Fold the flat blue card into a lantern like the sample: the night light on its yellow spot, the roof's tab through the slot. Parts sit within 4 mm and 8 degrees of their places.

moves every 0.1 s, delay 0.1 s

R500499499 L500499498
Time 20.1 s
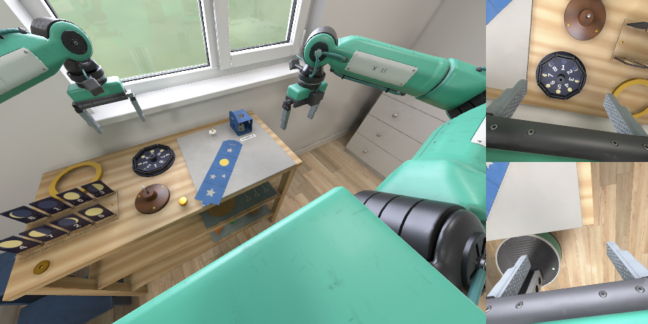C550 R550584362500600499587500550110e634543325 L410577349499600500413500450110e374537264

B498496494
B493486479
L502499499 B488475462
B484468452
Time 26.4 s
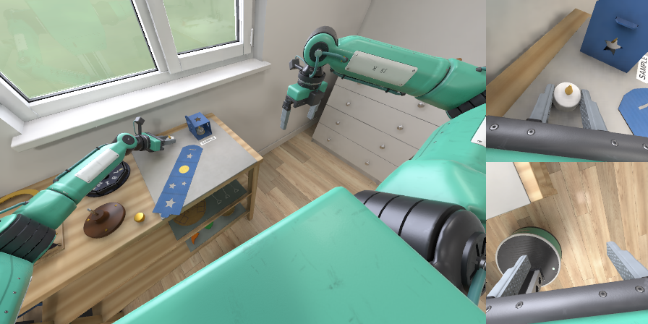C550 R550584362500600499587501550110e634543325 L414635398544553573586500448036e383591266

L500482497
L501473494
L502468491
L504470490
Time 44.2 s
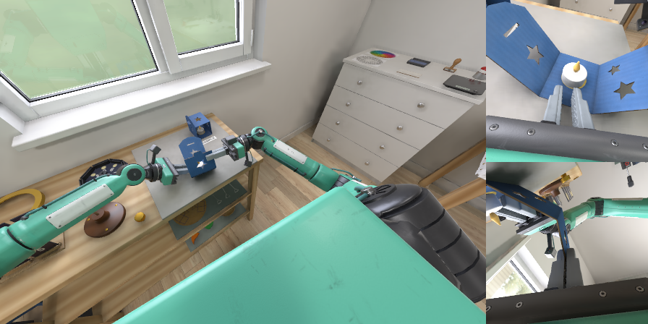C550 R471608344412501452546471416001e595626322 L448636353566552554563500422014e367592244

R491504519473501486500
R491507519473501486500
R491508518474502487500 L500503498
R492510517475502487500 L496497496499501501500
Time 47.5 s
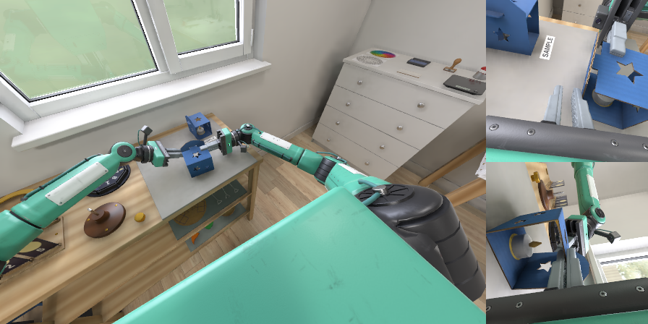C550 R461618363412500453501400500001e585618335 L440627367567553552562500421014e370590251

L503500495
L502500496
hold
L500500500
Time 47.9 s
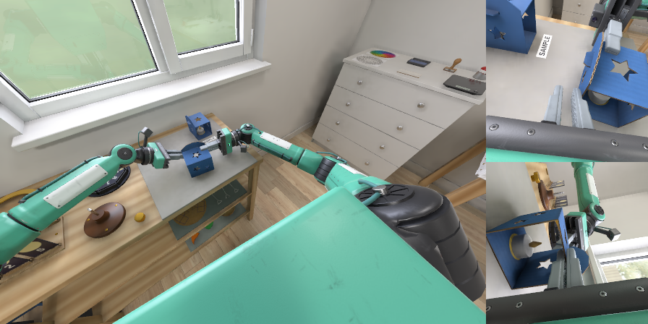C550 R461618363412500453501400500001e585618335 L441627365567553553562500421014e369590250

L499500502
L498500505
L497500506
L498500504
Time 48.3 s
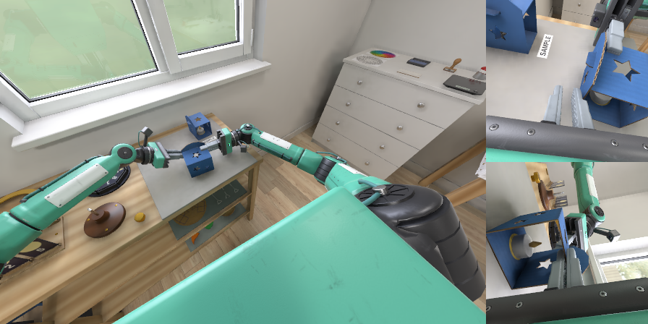C550 R461618363412500453501400500001e585618335 L440627366567553552562500421014e370590251

L499499501
hold
hold
hold
R500503498502500500519 L492488495500500500505
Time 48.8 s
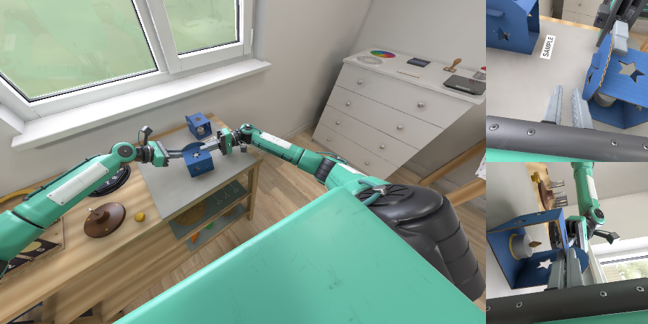C550 R461618363412500453501400500001e585618335 L439627367567553552562500421014e370590251

R502502499502500500521 L484477491500500500512e489487491
R511502504 L478468488e485482487
R522496510502500501511 L476465487500500500504e485482486
R530485514 L478467487
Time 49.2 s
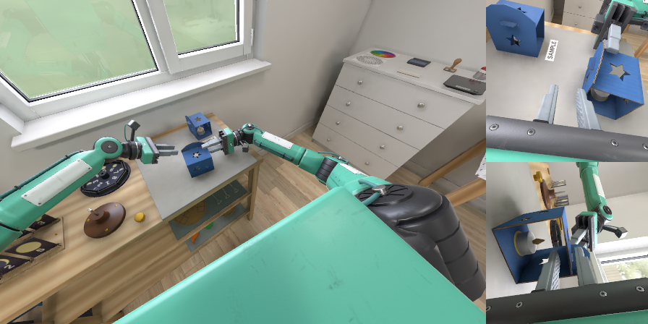C550 R464619364412500453500400499031e587617335 L432617363567553553562500421030e366585247

R531474515500500501507 L483474490
R524471511 L491485494
R515475507500499500500
R507484503
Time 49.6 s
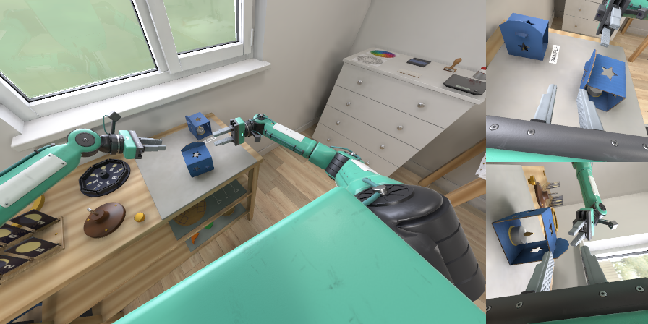C550 R475610370412500453501400499040e594612336 L426608360567553553562500421030e361580242

L500500499
hold
hold
hold
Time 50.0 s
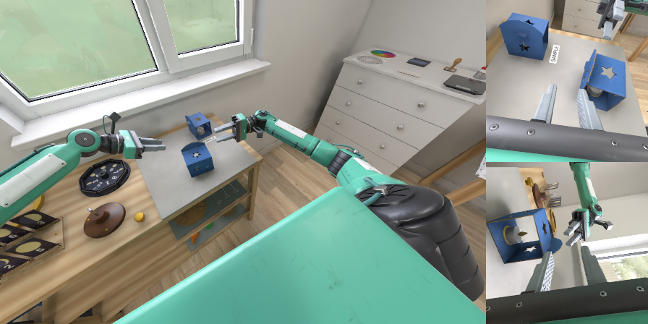C550 R476606371412500452501400498040e595610337 L426608360567553552562500421030e362580242

hold
R500499498
hold
hold
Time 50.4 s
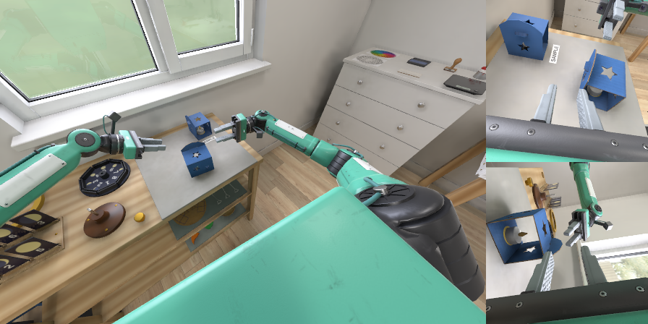C550 R476606371412500452501400499040e595610336 L426609360567553552562500421030e362580242

hold
hold
hold
hold
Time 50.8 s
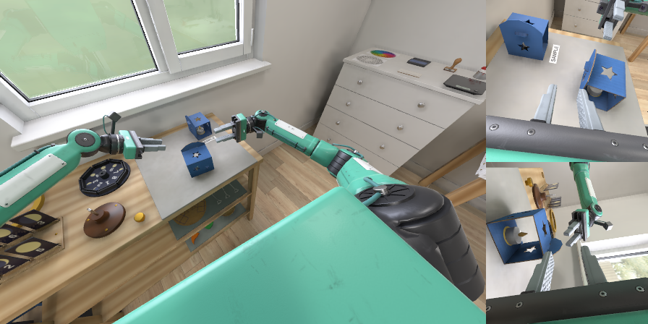C550 R476606371412500452501400499040e596610336 L426609360567553552562500421030e362580242

done
